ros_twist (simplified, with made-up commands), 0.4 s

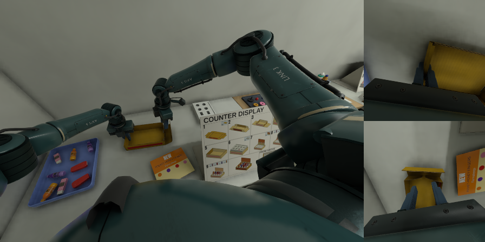R 512 -119 111, 6 5 -100, -100 -2 -6, 37. L 573 83 17, 2 0 -100, -24 -97 0, 6. Base. Head -24 47. Camera 101 -32 571, 62 -28 -73, -41 -91 0

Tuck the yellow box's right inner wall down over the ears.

right_twist: {linear: {x: -0.016, y: -0.058, z: 0.002}, angular: {x: 0.20, y: -0.32, z: 1.35}}
right_gripper: {position: 0.037}
left_twist: {linear: {x: 0.000, y: 0.000, z: 0.000}, angular: {x: 0.00, y: 0.00, z: 0.00}}
left_gripper: {position: 0.007}
cmd_vel: {linear: {x: 0.000, y: 0.000}, angular: {z: 0.000}}
head: {pan: 0.00, tilt: 0.00}
